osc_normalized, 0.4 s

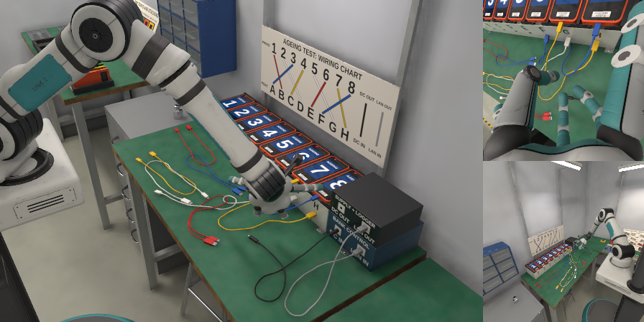R 593 -244 145, 46 49 -74, -48 -56 -67, 32, tips 0 -24 146, 113 -37 129, 14 20 146, -14 19 146, -113 -37 129. Base. Camera 74 -950 861, 42 71 -57, 85 -52 -1

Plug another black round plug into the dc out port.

[-0.183, 0.029, -0.173, -0.049, 0.040, 0.851, 0.59, 0.000, 0.000, 0.000, 0.000, 0.000, 0.000, 0.000, 0.000, 0.000, 0.000, 0.000, 0.000, 0.000, 0.000, 0.000, 0.000, 0.000, 0.000]
